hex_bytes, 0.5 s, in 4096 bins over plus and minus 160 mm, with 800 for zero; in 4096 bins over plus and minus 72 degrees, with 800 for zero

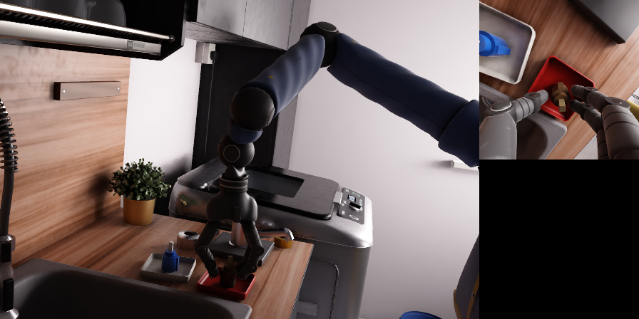R 24 447 1037, 4 100 0, 97 -4 26, 39, tips 0 -31 176, 15 30 178, -15 30 178. Camera 490, 2 19 98, 99 -11 0

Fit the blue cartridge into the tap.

8537AE561843800968B888007DD801800818801800812801
